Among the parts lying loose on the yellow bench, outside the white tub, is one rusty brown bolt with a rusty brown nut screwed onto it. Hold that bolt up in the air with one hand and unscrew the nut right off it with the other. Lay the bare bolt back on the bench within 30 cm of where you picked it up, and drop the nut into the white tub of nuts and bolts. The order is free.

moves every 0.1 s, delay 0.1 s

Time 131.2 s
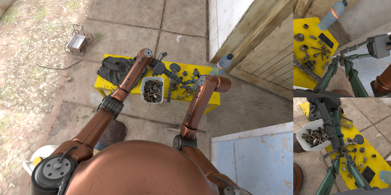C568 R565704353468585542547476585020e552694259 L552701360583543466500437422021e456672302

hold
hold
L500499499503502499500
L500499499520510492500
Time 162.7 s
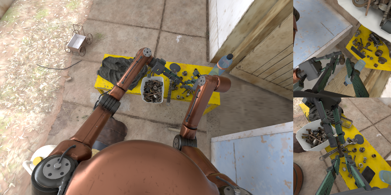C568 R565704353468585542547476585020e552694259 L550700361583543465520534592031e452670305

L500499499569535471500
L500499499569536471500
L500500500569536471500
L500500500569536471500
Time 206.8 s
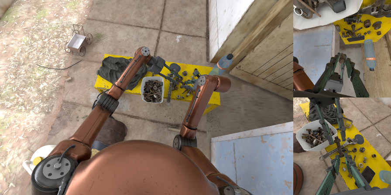C568 R565704353468585542547476585020e552694259 L548699362583543466552458574031e450670305

L500500499569536471500
L500500499558530475500
L500500499539520483500
hold
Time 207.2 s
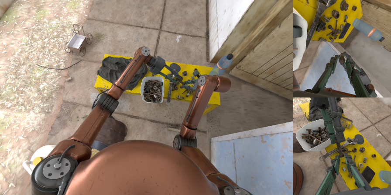C568 R565704353468585542547476585020e552694259 L548699361583543466550414513031e450670305

hold
hold
hold
hold
L500499500500500500486
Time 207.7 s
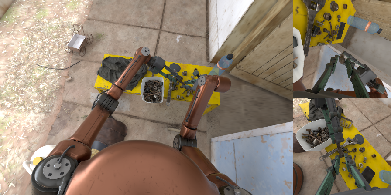C568 R565704353468585542547476585020e552694259 L548699361583543466548412506031e450670305

hold
hold
hold
hold
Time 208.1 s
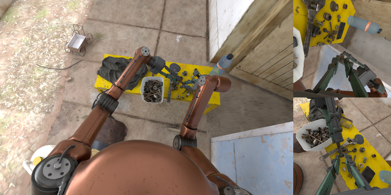C568 R565704353468585542547476585020e552694259 L548699362583543466548412506021e450670305

hold
L500499500489494505500
L500499500470484513500e497499502
L499499500451475521500
L499499500439468526500
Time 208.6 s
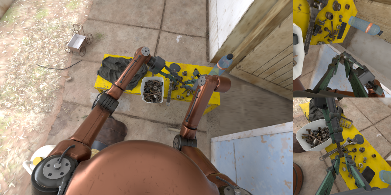C568 R565704353468585542547476585020e552694259 L548699362583543466552418523021e449669306

L500499500434465528500
L500499500432464529500
L500499500432464529500
L500499500431464529500
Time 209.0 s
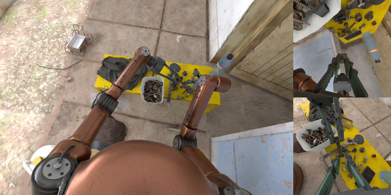C568 R565704353468585542547476585020e552694259 L548699361583543466549472583021e449669306

L500499500431464529500
L500499500431464529500
L500499500432464529500
L500500500432464529500
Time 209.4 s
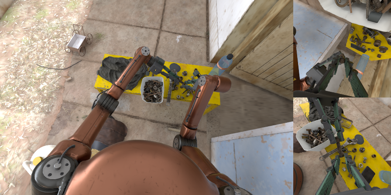C568 R565704353468585542547476585020e552694259 L548699361583543465512548587021e450669306

L500500500432464529500
L500500500431463529500
L499500500431463529500
L499499500431464529500
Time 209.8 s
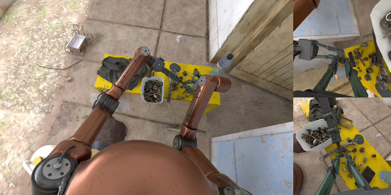C568 R565704353468585542548476585020e552694259 L548699361583543465466589530021e451670305

L500499500432464529500e498501500
L500499500432464529500
L500499500432464529500
L500499500431464529500
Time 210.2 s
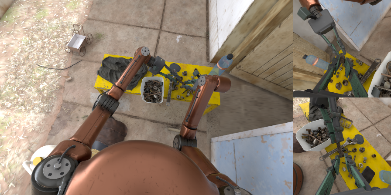C568 R565704353468585542547476585020e552694259 L548699361583543466445568451021e450670305

L500499500431464529500
L500500500431464529500
L500500500431464529500
L500500500431464529500
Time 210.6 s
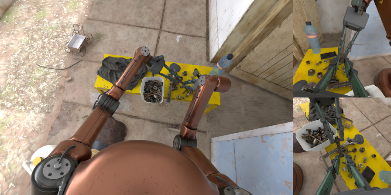C568 R565704353468585542547476585020e552694259 L548699361583543465463498407021e451670305

L500500500442469525500
L500499500462479517500
L500499500481489509500
hold
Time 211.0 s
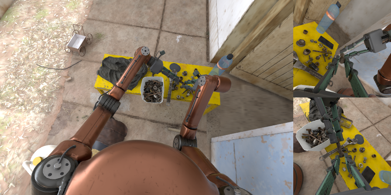C568 R565704353468585542547476585020e552694259 L548699361583543465498440420021e452671304

hold
hold
hold
L500500500500500500510
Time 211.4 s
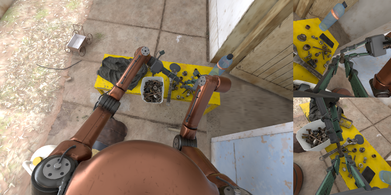C568 R565704353468585542547476585020e552694259 L548699361583543465500437422021e452671304

hold
hold
hold
L500499499511505496500
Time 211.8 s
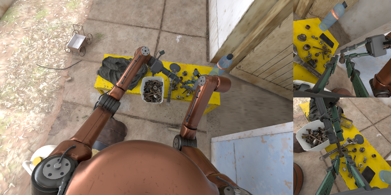C568 R565704353468585542547476585020e552694259 L548699362583543465500437422031e452670304

L500499500531515487500
L499499500550525479500
L499500500562532474500
L500499500566535472500
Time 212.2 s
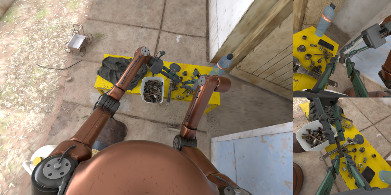C568 R565704353468585542547476585020e552694259 L548699362583543466476474407031e451671304

L500499499568536471500
L500499500569536471500
L500500499569536471500
L500500499569535471500
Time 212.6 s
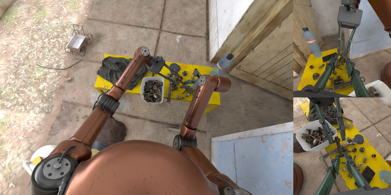C568 R565704353468585542547476585020e552694259 L548699362583543466447549431031e451670304

L500499499568536471500
L500499500568536471500
L500499500569536471500
L500500500569536471500
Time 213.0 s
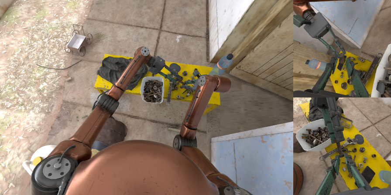C568 R565704353468585542547476585020e552694259 L548699362583543466456589504031e450670305

L500500500569536471500
L500500500569536471500
L500499500569536471500
L500499499569536471500
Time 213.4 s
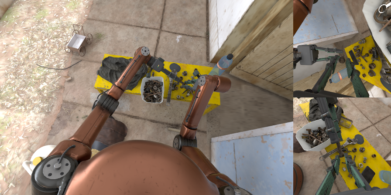C568 R565704353468585542547476585020e552694259 L548699362583543466497566575031e450670305

L499499500569536471500
L500499500568536471500
L500500500568536471500
L500500500568536471500
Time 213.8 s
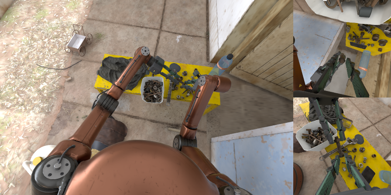C568 R565704353468585542547476585020e552694259 L548699362583543465540496591031e450669306

L500500499569535471500
L500499500569535470500
L500499499569536470500
L500499500558530475500
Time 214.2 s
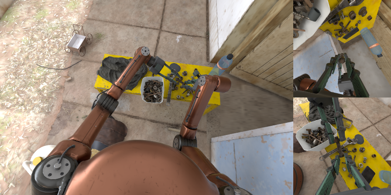C568 R565704353468585542547476585020e552694259 L548699362583543466555428543031e450670305

L500500500539520484500
hold
hold
L499499499502501499500
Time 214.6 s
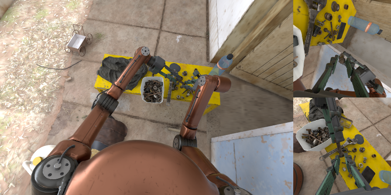C568 R565704353468585542547476585020e552694259 L548699362583544466548413507031e449669305

hold
hold
L500499500
L500500500500500500486
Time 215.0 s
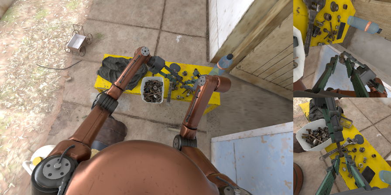C568 R565704353468585542547476585020e552694259 L548699361583543466548412506031e449670305

hold
hold
hold
hold
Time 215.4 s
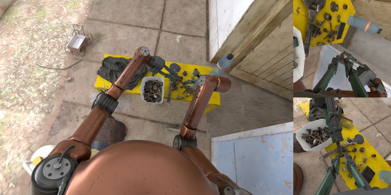C568 R565704353468585542547476585020e552694259 L548699362583543466548412506021e449670305

hold
L500499500489494505500
L500499500470484513500e498498502
L500499500451475521500
L500499500439468526500
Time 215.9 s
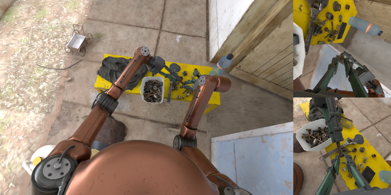C568 R565704353468585542547476585020e552694259 L548699362583543466552418523021e449669306

L500499500434465528500
L500499499432464529500
L500499500431464529500
L500499500431464529500
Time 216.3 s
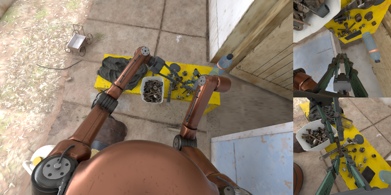C568 R565704353468585542547476585020e552694259 L547699362583544465549472582021e449669306

L500500500431464529500
L500499500432464529500
L500499500432464529500
L500500500432464529500
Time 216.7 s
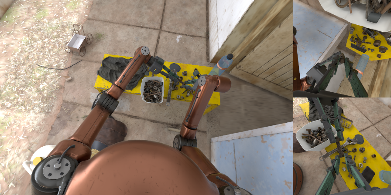C568 R565704353468585542547476585020e552694259 L547699362583543465512548587021e450669305

L500500500432463529500
L500500500431463529500
L500500500431463529500e498502499
L500499500431464529500
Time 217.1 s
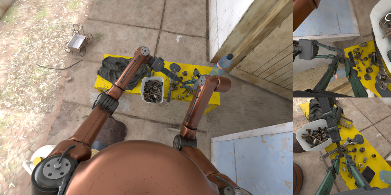C568 R565704353468585542547476585020e552694259 L547699362583543466466589530021e450670305

L500499500431464529500
L500499500432464529500
L500499500432464529500
L500500500432464529500
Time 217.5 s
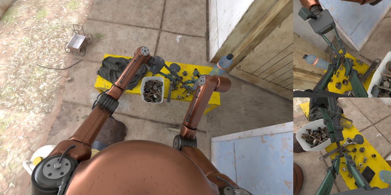C568 R565704353468585542547476585020e552694259 L547699362583543466445567451021e450670305

L500500500431464529500
L500500500431464529500
L500500500431464529500
L500499500431464529500
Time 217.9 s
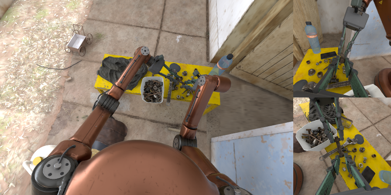C568 R565704353468585542547476585020e552694259 L547699362583543465463497407021e451670305

L500499500442469525500
L500499500462479517500
L500500500481489509500
hold
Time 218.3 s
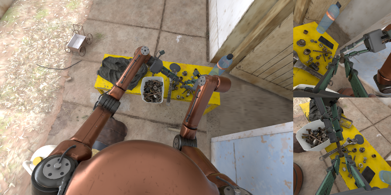C568 R565704353468585542547476585020e552694259 L547699362583543465498440420021e452671304

L500500500
hold
hold
L500500500501500500510
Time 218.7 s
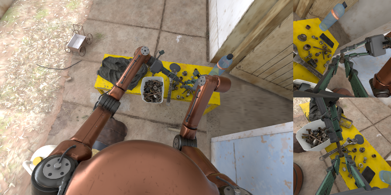C568 R565704353468585542547476585020e552694259 L547699362583543465500437422021e452671304

L500500500
hold
hold
L500499499511505496500
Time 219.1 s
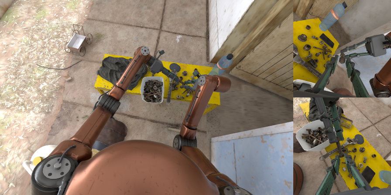C568 R565704353468585542547476585020e552694259 L547699362583543466500438422031e452671304

L500499499530515487500
L500499499549525479500
L500499500561532474500
L500499500566535472500
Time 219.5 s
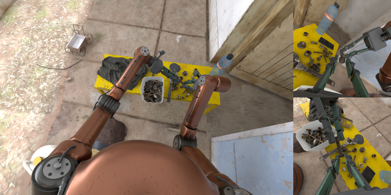C568 R565704353468585542547476585020e552694259 L547699362583543466481465408031e451671304

L500499500568536471500
L500499500569536471500
L500500500569536471500
L500500500569535471500
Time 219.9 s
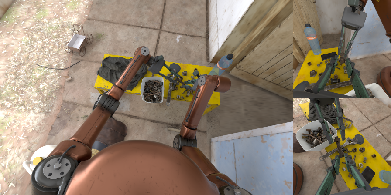C568 R565704353468585542547476585020e552694259 L547699362583543466448540425031e451670305

L500500499569536471500
L500500499568536471500
L500499499569536471500
L500499500569536471500
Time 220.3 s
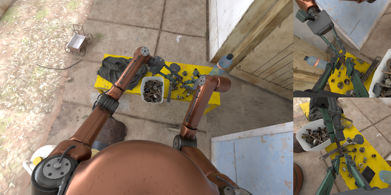C568 R565704353468585542547476585020e552694259 L547699362584543466452588494031e450670305

L500499500569536471500
L500499500569536471500
L500499500568536471500
L500500500568536471500
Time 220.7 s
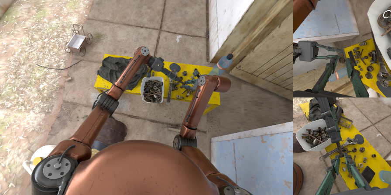C568 R565704353468585542547476585020e552694259 L547699362583543466491572568031e450670305

L500500500569536471500
L500500500569535471500
L500499500569535471500
L499499499569535471500
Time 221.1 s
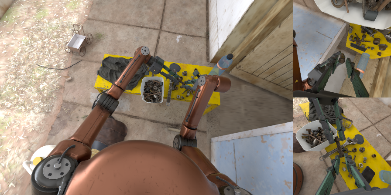C568 R565704353468585542547476585020e552694259 L547699362583543465536506593031e450670305

L499500499569536471500
L500500499569536471500
L500500500569536471500
L500499500558530475500
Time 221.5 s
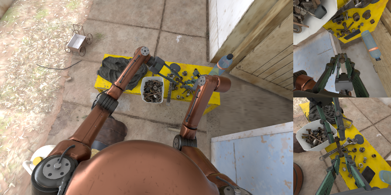C568 R565704353468585542547476585020e552694259 L547699362583543466555435552031e449670306

L500499500539520484500
hold
L500500500507504497500
hold
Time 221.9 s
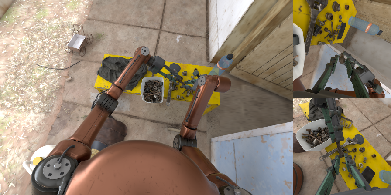C568 R565704353468585542547476585020e552694259 L547699362583544466549413507031e449669306

hold
hold
L500499499
L500499499500500500486
hold
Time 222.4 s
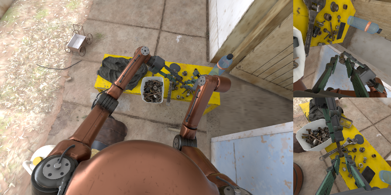C568 R565704353468585542547476585020e552694259 L547699362583543465548412506031e449669306

hold
hold
hold
hold
